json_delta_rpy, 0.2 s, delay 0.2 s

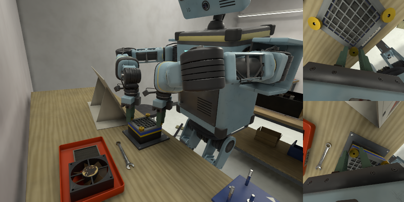R 376 -106 92, 0 0 -100, -70 -71 0, 30. L 258 -16 93, 0 0 -100, -83 -55 0, 30. Base. Camera 628 527 432, -47 -82 -34, -88 47 8

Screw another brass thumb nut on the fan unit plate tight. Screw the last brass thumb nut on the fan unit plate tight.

{"right": {"position": {"x": 0.1, "y": 0.3, "z": 0.3}, "rotation": {"roll": 0.0, "pitch": -0.1, "yaw": 22.0}}, "left": {"position": {"x": 0.4, "y": 0.5, "z": 0.5}, "rotation": {"roll": 0.0, "pitch": 0.1, "yaw": 22.0}}}
